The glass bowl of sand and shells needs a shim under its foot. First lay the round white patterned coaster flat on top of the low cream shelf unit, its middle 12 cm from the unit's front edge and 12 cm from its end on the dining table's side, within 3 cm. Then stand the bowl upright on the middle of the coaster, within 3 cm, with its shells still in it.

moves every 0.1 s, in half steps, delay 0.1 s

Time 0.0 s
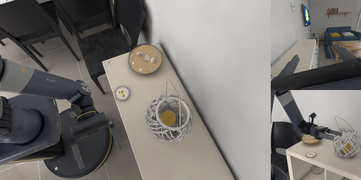C568 R469623242541508409412478458110e415540286

hold
R500506511
R501518529502498501500
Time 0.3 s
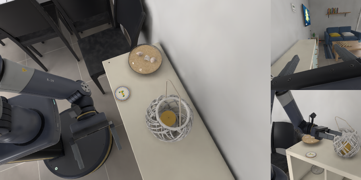C568 R469623242541508409412478458110e415540286

R502532546506490507500
R504542562511480511500
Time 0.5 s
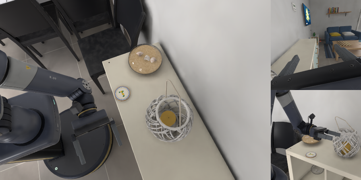C568 R469626246542509410413478457110e416541288

R504546567515476515500
R505546565519474517500
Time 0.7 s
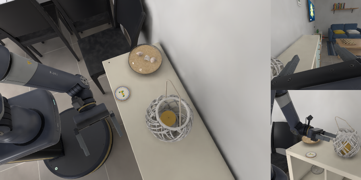C568 R469631253549515414418476449110e416542292

R506546563519470517500
R506546563518470519500
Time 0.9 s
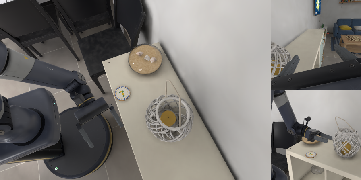C568 R470636260556524421425474439110e414542294

R505546565518470519500
R505544565518470519500
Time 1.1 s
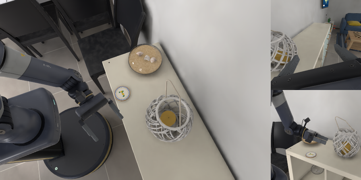C568 R470641268563533429434474429110e412541296

R504544567518472519500
R502544566519472517500
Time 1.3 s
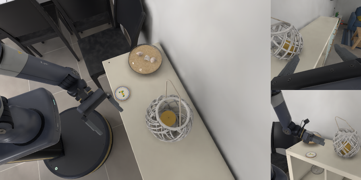C568 R471646275568541439444474421110e411541297

R502544566519470517500
R502544566518470519500
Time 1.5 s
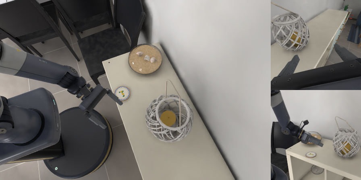C568 R471650282571549449455477414110e410541298

R502544566518470519500
R501544568518472519500
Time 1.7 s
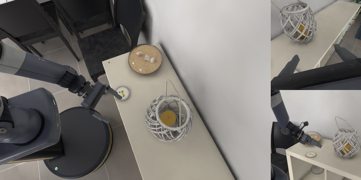C568 R472655290572557461466479408110e410541299

R500544565518472519500
R500546565521470518500
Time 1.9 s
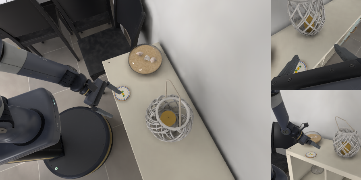C568 R472660297571564472477483404110e410541300

R503548564521470518500
R503550564519470517500
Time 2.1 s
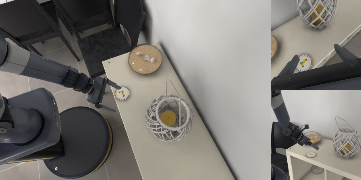C568 R472665304569570485489489401110e412542300

R504558562515474515500
R508566558512480514500
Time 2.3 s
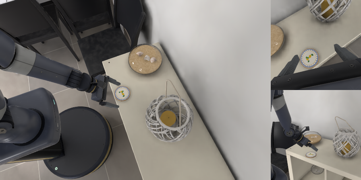C568 R472671312566575497501495400110e415545301

R513562545508488508500
R514548523
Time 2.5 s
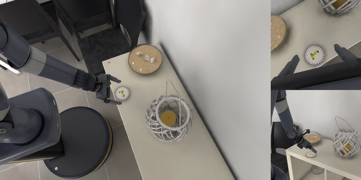C568 R473678318562578503507499400110e420549304

R509528508
hold
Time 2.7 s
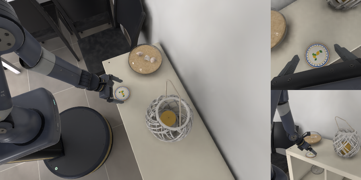C568 R475683320562578505508499400110e424554307

hold
R499498497
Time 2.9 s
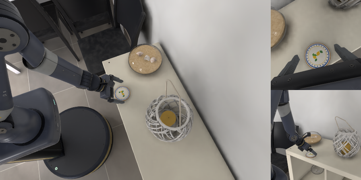C568 R475684320562578505508500400110e426555308

hold
hold
R500502500
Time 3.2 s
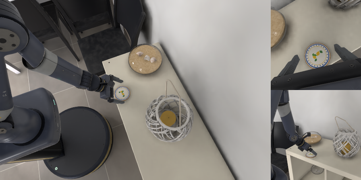C568 R475684320562578505508500400110e426555308

R501506503
R501508503
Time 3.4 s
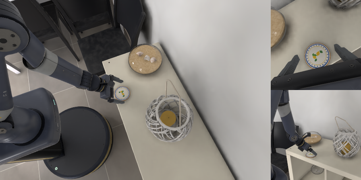C568 R475684320562578505508500400110e426556308

R501508503
R501508503
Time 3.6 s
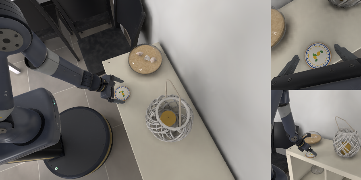C568 R475685320562578505508500400110e426556309

R502508501
R502510501
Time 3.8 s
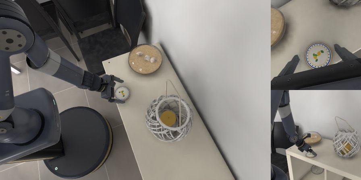C568 R475686321562578505508500400110e427557310

R500510500
R498510499
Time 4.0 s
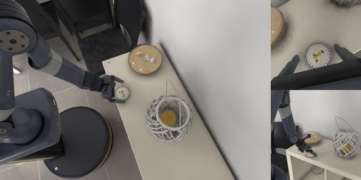C568 R476687321562578505508500400110e428558310

R499510497
R501510498
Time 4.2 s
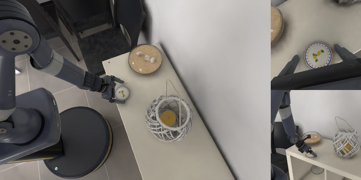C568 R476689321562578505508500400110e428560311

R501510498
R501498498
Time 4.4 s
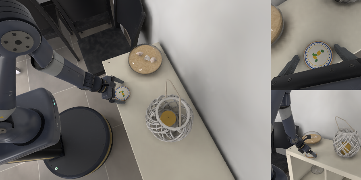C568 R476689321562578505508500400110e429560311

hold
hold
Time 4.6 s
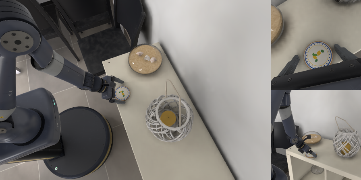C568 R476689321562578505508500400110e429560311

hold
hold
hold
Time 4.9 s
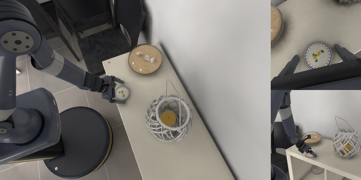C568 R476689321562578505508500400110e429560311

R499500497500500500460
R499500497500500500460
R499500497500500500460
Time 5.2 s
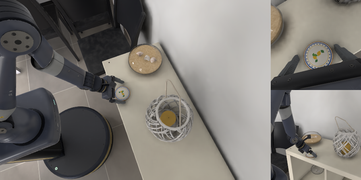C568 R476689321562578505508500400109e429560311

R499500497500500500460
R499500497500500500460
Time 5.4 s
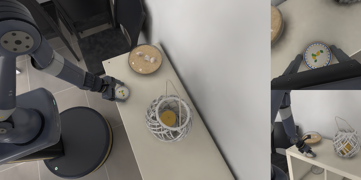C568 R476689321562578505508500400089e429560311

R499500497500500500490
R498496499500500500490
R496488498500500500490
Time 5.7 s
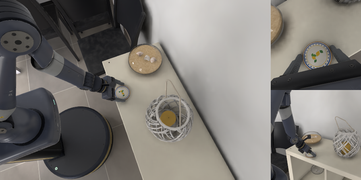C568 R476689321562578505508500400088e429560311

R496478498
R492470499
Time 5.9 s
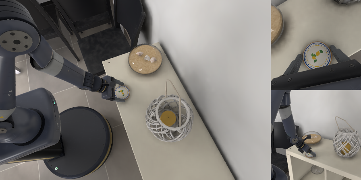C568 R475688321562578505508500400088e428559310

R490470498
R492480499
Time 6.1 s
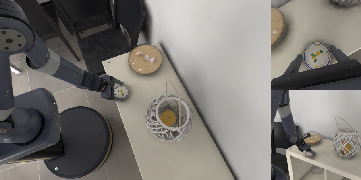C568 R475685321562578505508500400088e426556309

hold
hold
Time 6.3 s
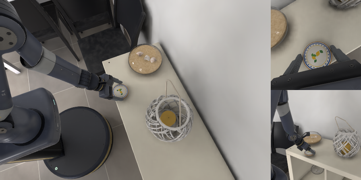C568 R474683321562578505508500400088e424554309

R497498501
R484488506500498500500
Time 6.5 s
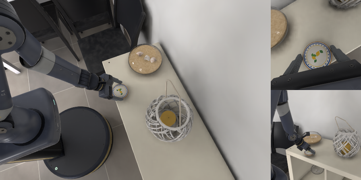C568 R474683321562578505508500400088e424554309

R471478518500494500500
R461472544500484500500
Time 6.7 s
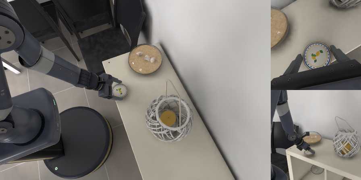C568 R472682322562578505509500400088e423553309

R464476569500474500500
R494494586502470501500
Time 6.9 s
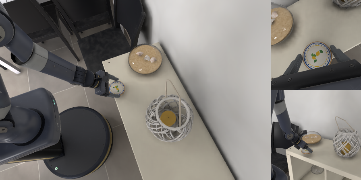C568 R468679326562578508514500401088e418551310

R527518594502468501500
R546532591500470500500
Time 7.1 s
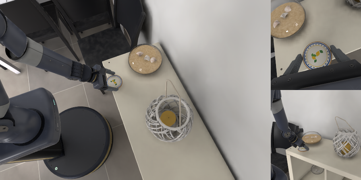C568 R467678335561578515525500403088e416551312

R551534580500474500500
R547534557502484501500
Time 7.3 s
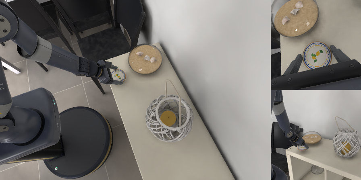C568 R470680343559578520533499406088e419555316

R541530531
R529522514
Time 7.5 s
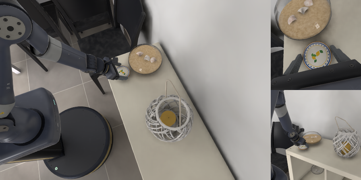C568 R477685352557578526542499409088e423560319

R520514509500500500511
R510506502
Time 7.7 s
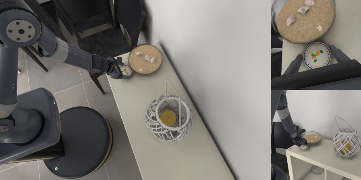C568 R480688354556578526542500409088e425563320

hold
hold
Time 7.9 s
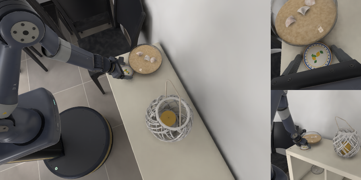C568 R481689355556579526542500409098e426564320

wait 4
R499498497
hold
hold
R488480493
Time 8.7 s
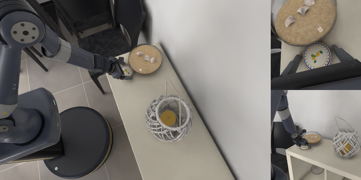C568 R481689355556579526542500409099e426564320

R475460487
R460440481504502500500
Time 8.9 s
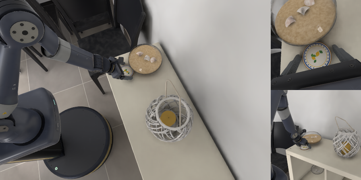C568 R481689355556579526542500409099e425563319

R454428476506508501460
R457432477512518503460
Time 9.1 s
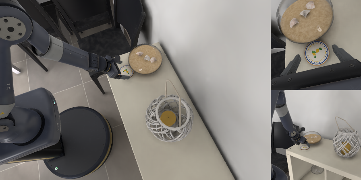C568 R478683353556578526542500409099e421557317

R466444483517526505460
R479454489521530507460
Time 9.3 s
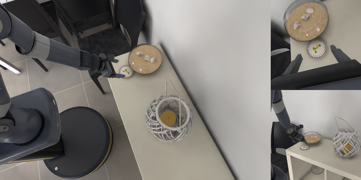C568 R472674350557578526536505407085e415550313

R488456493522532505460
R501458498522532505460
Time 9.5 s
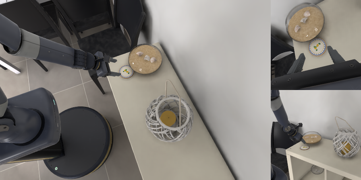C568 R469670349558577526528511405071e411546310

R514460504522530505466
R527468509521530507500
